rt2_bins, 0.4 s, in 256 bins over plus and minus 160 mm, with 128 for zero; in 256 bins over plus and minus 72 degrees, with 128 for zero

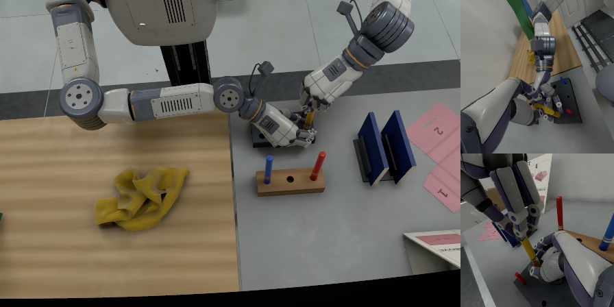R 424 345 57, -30 70 -64, 92 40 0, 22, tips 15 28 124, 24 66 126, 6 65 125, -10 40 63, -21 39 57. L 420 351 153, 2 -4 -100, -37 93 -5, 5, tips 14 -37 124, 24 -56 125, 6 -58 125, -11 -43 56, -22 -42 51. Base. Camera 901 166 868, -46 -1 -89, 5 100 -4

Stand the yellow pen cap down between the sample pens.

0 128 128 128 128 128 128 198 128 128 128 128 127 128 128 128 128 128 128 129 128 128 129 129 126 128 128 128 203 255 128 128 128 128 128 128 128 128 128 128 128 128 128 128 128 128 128 128
